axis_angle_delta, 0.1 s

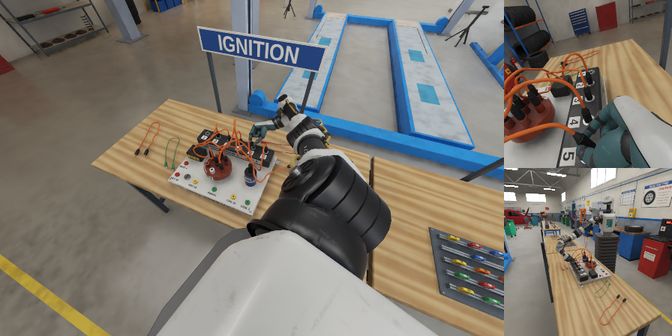R 388 -528 118, -2 77 -64, 100 0 -3, 2, tips 16 35 124, 16 60 125, 7 45 62, -10 43 56, -22 42 51. Base. Head -52 55. Camera 34 -63 736, 35 -45 -82, -79 -61 0

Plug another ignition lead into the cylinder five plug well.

position: 0.3 0.3 -0.1; rotation: 0.38 0.93 0.01 0.2; gripper: 0.0; thumb: 0.3 3.6 -1.9; index: 0.8 -3.5 -1.9; middle: 0.0 0.0 0.0; ring: 0.0 0.0 0.0; little: 0.0 0.0 0.0
base: 0.0 0.0 0.0
